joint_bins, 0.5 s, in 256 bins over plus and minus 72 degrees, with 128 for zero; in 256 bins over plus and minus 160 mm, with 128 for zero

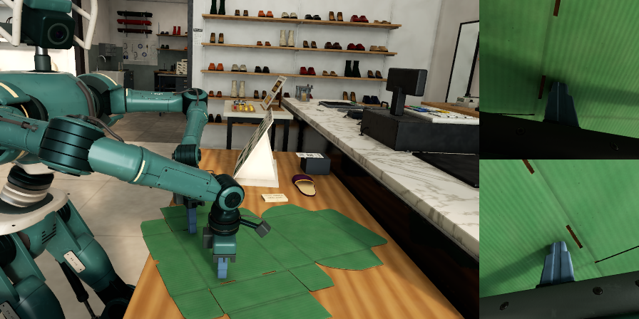R joints 93 28 -117 72 -69 63 -157, 545 -163 15, -4 16 -99, 23 -96 -16, 0. L joints 92 23 -113 105 -100 59 -61, 421 33 16, 12 -14 -98, 55 -82 18, 0. Torso joints 355. Base. Camera 675 -894 484, -13 96 -26, 99 15 5

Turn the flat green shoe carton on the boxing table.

133 133 125 144 124 122 151 2 129 135 127 129 132 127 108 0 128 128 128 128
